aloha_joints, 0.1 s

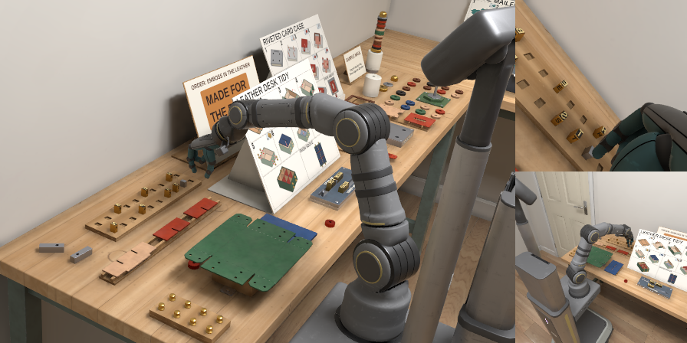R joints 21 20 5 92 5 30 -20, 572 -129 86, 1 -9 -100, 100 -4 1, 14, tips 13 21 104, 13 58 106, 5 36 62. Torso joints 404. Base. Camera -196 1185 887, 38 -80 -46, -87 -48 12
[0.360, 0.352, 0.086, 1.607, 0.095, 0.526, -0.342, 0.17, 0.013, 0.021, 0.104, 0.013, 0.058, 0.106, 0.005, 0.036, 0.062, 0.404, 0.000, 0.000, 0.000]

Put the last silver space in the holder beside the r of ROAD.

[0.346, 0.587, 0.075, 1.333, 0.074, 0.556, -0.334, 0.17, 0.013, 0.020, 0.104, 0.013, 0.058, 0.106, 0.006, 0.036, 0.062, 0.404, 0.000, 0.000, 0.000]
